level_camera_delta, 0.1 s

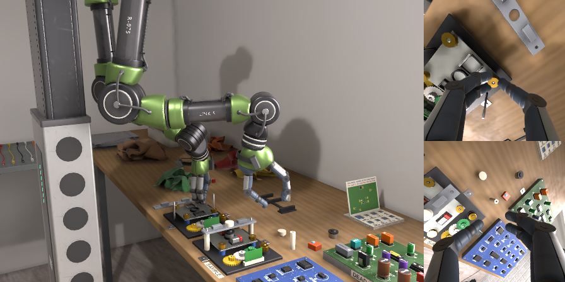R 150 382 1011, 41 91 -1, 91 -41 -9, 37, tips 0 -28 145, 12 27 146, -12 26 146. L -42 486 1298, -1 100 0, 36 1 93, 9, tips 0 14 145, 12 -12 146, -12 -12 146. Base. Camera 1330, 0 22 98, 100 2 0

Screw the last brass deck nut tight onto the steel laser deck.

R500500500500500500499t500500500i500500500m500501500 L501499500500573499491t500488495i500507497m500508497 B500500500
